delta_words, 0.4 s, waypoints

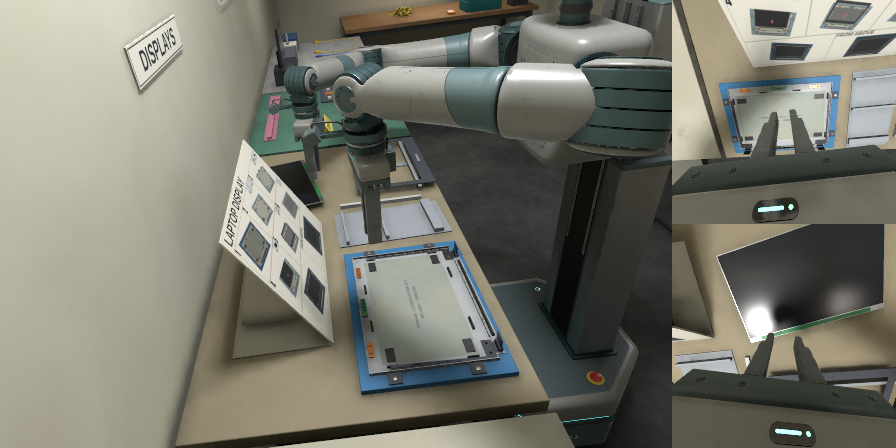R -127 583 1180, 0 100 0, 16 0 99, 37. L 15 472 684, 0 100 0, -14 0 99, 22. Base. Camera 660, -6 55 84, 99 11 0

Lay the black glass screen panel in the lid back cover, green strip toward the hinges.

R left 11 down 1 away 12 ccw 2 L left 17 down 12 away 48 tipaway 1 ccw 1 open 36 B500500500
